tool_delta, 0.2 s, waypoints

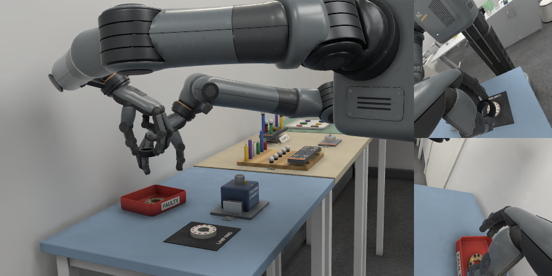R -124 299 1195, -2 100 0, -97 -2 -26, 66, tips 17 5 124, 27 88 125, 6 88 125, -13 40 66. L -135 208 997, 2 100 -1, -99 2 15, 31, tips 17 -23 123, 26 -71 124, 6 -71 124, -14 -43 56. Base. Camera 420, -1 19 98, 100 4 0

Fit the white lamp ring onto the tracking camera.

R554483490501501487501t500500500i500500500m500500500r500500501 L500500500500500500485t502480495i499511497m500510497r500500500 B500500500
